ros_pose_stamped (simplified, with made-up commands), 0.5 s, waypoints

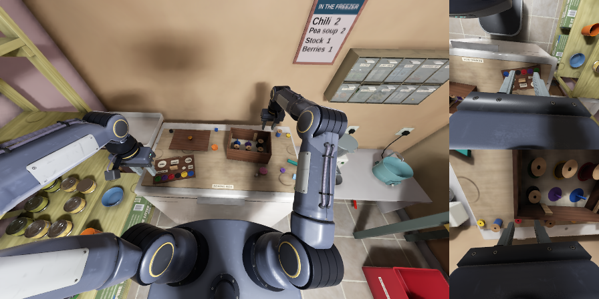R 664 -220 134, 8 0 -100, -2 100 0, 42. L 293 290 262, 0 -1 -100, 0 100 -1, 38. Base. Head 2 53. Camera 47 3 737, 60 2 -80, 4 -100 0
right_pose: {position: {x: 0.6637, y: -0.2199, z: 0.1345}, orientation: {x: -0.009, y: 0.999, z: 0.002, w: 0.041}}
right_gripper: {position: 0.0419}
left_pose: {position: {x: 0.2932, y: 0.2904, z: 0.2624}, orientation: {x: 0.002, y: 1.000, z: -0.003, w: 0.000}}
left_gripper: {position: 0.0378}
base: {forward: 0.0000, left: 0.0000, turn_left: 0.000}
head: {pan: 0.036, tilt: 0.926}

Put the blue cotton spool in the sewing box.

right_pose: {position: {x: 0.7133, y: -0.3192, z: 0.0846}, orientation: {x: 0.051, y: 0.996, z: -0.005, w: 0.070}}
left_pose: {position: {x: 0.2932, y: 0.2898, z: 0.2625}, orientation: {x: 0.002, y: 1.000, z: -0.003, w: 0.000}}
